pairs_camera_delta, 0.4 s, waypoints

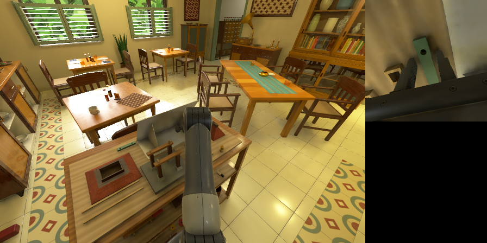R 48 146 975, -1 81 59, -57 -49 66, 36. Base. Camera 719, 0 -81 -59

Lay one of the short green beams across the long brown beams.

position x=+0 y=+0 z=+0 grip=-36 | base forward=+0 left=+0 turn_left=+0.0
